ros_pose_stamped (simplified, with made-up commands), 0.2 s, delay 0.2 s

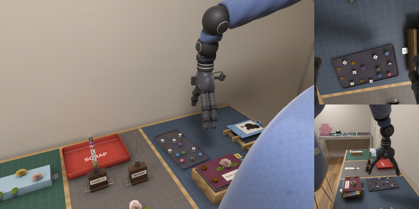R 587 -199 167, 0 0 -100, -95 31 0, 152, tips 0 -92 177, 15 90 178, -15 90 178. Camera -28 330 609, 78 -42 -46, -48 -88 -1
pose: {position: {x: 0.5867, y: -0.1988, z: 0.1669}, orientation: {x: 0.587, y: -0.809, z: -0.001, w: 0.001}}
gripper: {position: 0.1523}
thumb: {thumb_x: 0.0000, thumb_y: -0.0918, thumb_z: 0.1767}
index: {index_x: 0.0152, index_y: 0.0902, index_z: 0.1782}
middle: {middle_x: -0.0152, middle_y: 0.0902, middle_z: 0.1782}

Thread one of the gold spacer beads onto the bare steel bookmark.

pose: {position: {x: 0.5910, y: -0.1949, z: 0.1646}, orientation: {x: 0.598, y: -0.802, z: -0.001, w: 0.001}}
gripper: {position: 0.1514}
thumb: {thumb_x: 0.0000, thumb_y: -0.0858, thumb_z: 0.1767}
index: {index_x: 0.0152, index_y: 0.0842, index_z: 0.1782}
middle: {middle_x: -0.0152, middle_y: 0.0842, middle_z: 0.1782}
